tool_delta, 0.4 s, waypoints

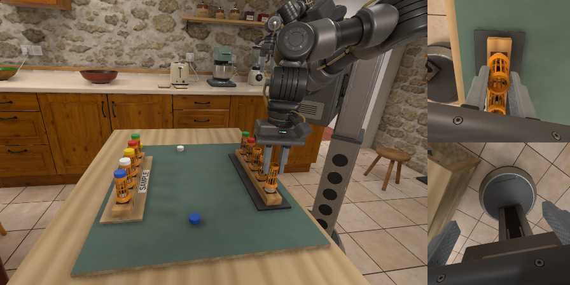R 279 78 1206, 0 100 0, 58 0 82, 110. L 163 268 492, 0 100 0, -100 0 1, 25. Base. Camera 1222, 2 38 92, 100 -5 0

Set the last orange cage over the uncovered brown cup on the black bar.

R500500500 L500500516500500500495 B500500500
